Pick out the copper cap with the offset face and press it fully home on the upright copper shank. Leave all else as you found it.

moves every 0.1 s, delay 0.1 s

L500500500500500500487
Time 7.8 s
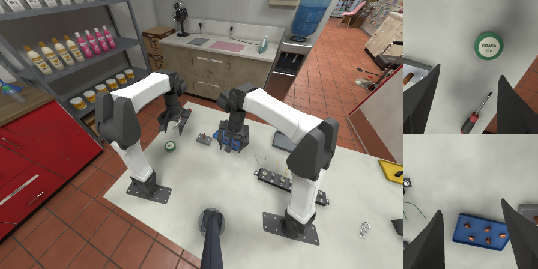C549 R533622332499600500402499522075 L469622356501600500403501524075

R507500499 L509502503500502499500
R518501497 L522506507501505496475
R534500494 L540511511501510494500
R549499492 L555515515501516492486
R559498491 L566518518501520490500
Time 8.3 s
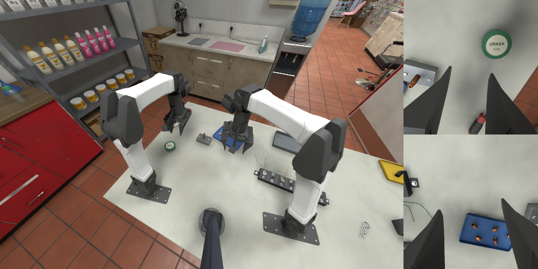C549 R542622330500600499403500525075 L477625357503600499405503532034

R563499490 L571520519501523489487
R565499490 L572520518501525489500
R565499490 L571519517501526489500
R562499490 L567518516501527489500
R556499491 L562517514501527489500
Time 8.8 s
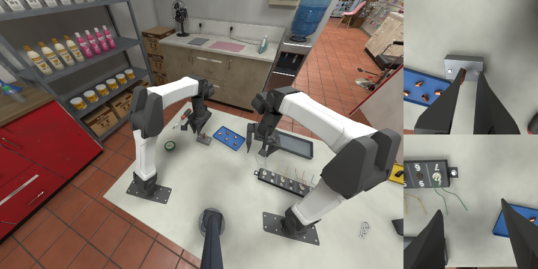C549 R567622325500600499404500528075 L502632363514599498419512558021

R546499493 L558517512501528489500
R535500494 L555516511501528489500
R522500496 L551515509501528490500
L546515507500528490500
L541515505500528490500
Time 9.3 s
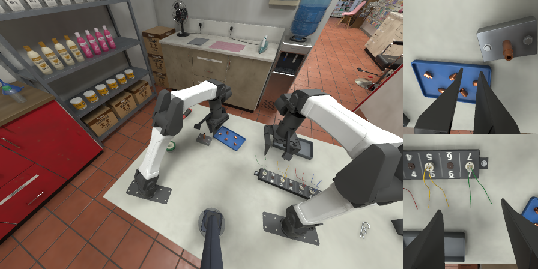C549 R581622323500600499403500525075 L523638368524597494443519580021

L535515503500528491500
L532514502500529490500
L529513502501529490500
L526512503501529489500
L524512503502529488500
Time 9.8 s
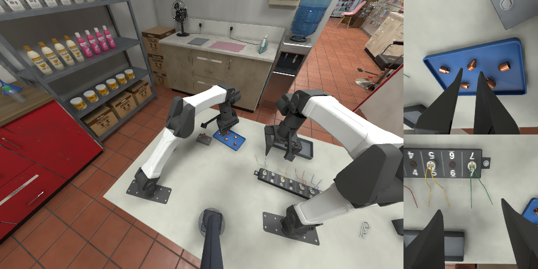C549 R581622323500600499403500523075 L536643370532594488473522594021

L520511503502529488500
L514511503502528488500
L510509503502525489500
L506506502502521490500
L505506501502515492500
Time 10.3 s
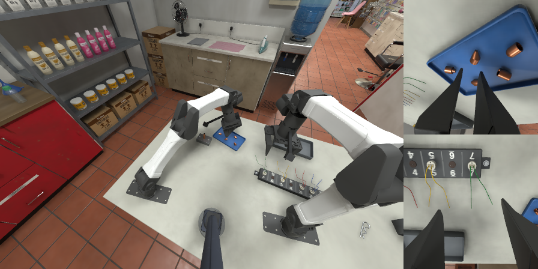C549 R581622323500600499403500523075 L540647372538590480503521598021

L504508501
L504506501501505496500
L504503501501502497500
hold
hold
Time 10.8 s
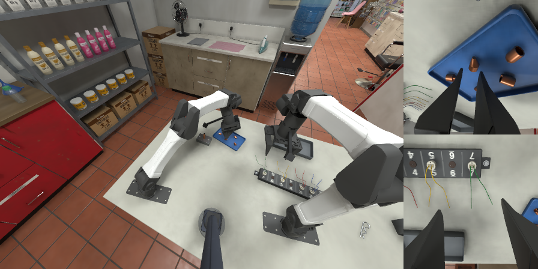C549 R581622323500600499403500523075 L540650371538589477510521597021

hold
hold
L506499503502500495500
L509502504503499492500
L508504503
L508504503502498493500
